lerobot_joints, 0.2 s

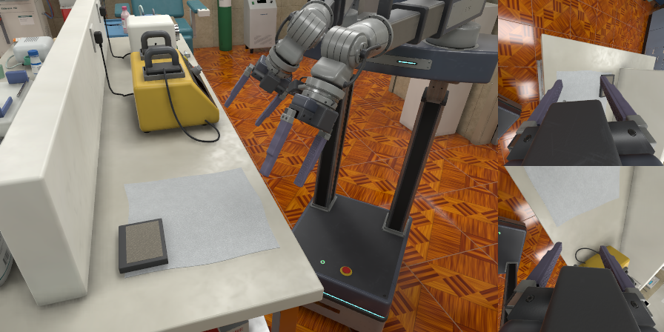R joints -10 51 65 -33 -91 -12, 576 -215 177, 7 -54 -84, 35 -77 53, 75. L joints -14 92 123 3 -57 70, 769 -26 176, 52 -18 -84, 69 -50 53, 75. Torso joints 767. Camera 1272 172 552, -73 -39 -55, -48 88 1
{"right_j1.pos": -9.5, "right_j2.pos": 51.0, "right_j3.pos": 64.6, "right_j4.pos": -33.3, "right_j5.pos": -91.1, "right_j6.pos": -12.3, "right_grip.pos": 94, "left_j1.pos": -14.5, "left_j2.pos": 92.2, "left_j3.pos": 122.7, "left_j4.pos": 3.0, "left_j5.pos": -57.0, "left_j6.pos": 70.2, "left_grip.pos": 94, "t1.pos": 766.8}

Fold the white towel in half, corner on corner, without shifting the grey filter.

{"right_j1.pos": -9.5, "right_j2.pos": 50.5, "right_j3.pos": 64.1, "right_j4.pos": -33.1, "right_j5.pos": -91.1, "right_j6.pos": -12.4, "right_grip.pos": 94, "left_j1.pos": -14.5, "left_j2.pos": 92.5, "left_j3.pos": 123.0, "left_j4.pos": 2.9, "left_j5.pos": -57.2, "left_j6.pos": 70.3, "left_grip.pos": 94, "t1.pos": 738.7}
